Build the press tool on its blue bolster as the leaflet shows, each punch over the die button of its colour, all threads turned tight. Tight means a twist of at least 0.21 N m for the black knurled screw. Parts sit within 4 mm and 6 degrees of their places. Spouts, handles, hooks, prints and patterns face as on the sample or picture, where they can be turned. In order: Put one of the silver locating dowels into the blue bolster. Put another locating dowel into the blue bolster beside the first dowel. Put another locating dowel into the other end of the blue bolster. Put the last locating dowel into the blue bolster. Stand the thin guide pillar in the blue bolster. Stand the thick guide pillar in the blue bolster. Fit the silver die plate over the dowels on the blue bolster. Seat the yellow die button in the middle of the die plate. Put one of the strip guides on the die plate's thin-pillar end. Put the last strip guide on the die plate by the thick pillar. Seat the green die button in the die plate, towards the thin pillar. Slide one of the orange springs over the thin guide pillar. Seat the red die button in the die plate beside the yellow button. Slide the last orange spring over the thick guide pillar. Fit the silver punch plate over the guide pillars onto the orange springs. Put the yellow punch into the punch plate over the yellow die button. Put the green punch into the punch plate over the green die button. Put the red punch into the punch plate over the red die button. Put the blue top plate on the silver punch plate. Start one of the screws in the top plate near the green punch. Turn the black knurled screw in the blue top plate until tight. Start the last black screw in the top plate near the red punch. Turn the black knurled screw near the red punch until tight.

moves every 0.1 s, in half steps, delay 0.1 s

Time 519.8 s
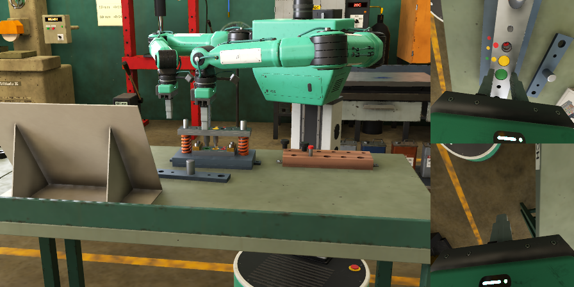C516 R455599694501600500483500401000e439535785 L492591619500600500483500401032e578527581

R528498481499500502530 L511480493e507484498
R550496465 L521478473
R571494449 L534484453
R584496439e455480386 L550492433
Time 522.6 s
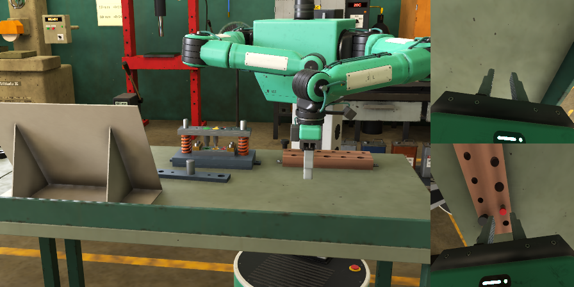C516 R572597606500600500484500401030e487531641 L556598525500600500483500401032e639532566

L498496503
hold
R500498503
hold
hold
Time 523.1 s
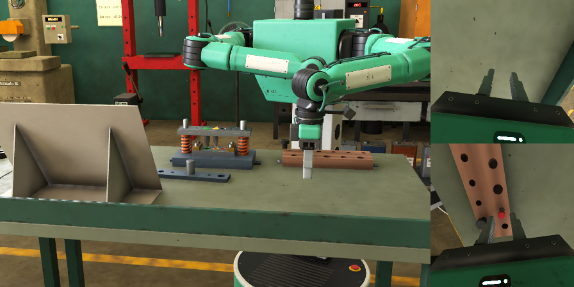C516 R573599605501600500484500401030e487532641 L555598525500600500483500401032e639532566

R498498503 L499498504
R496498505 L496498505
hold
hold
hold
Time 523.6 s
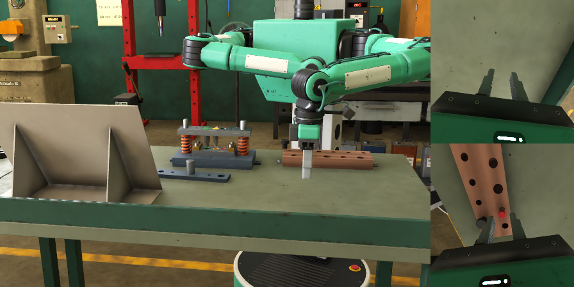C516 R572599606501600500484500401030e487531641 L555598526500600500483500401032e639532566

R499508504
R499518504
R499522504
R499518504499500502500
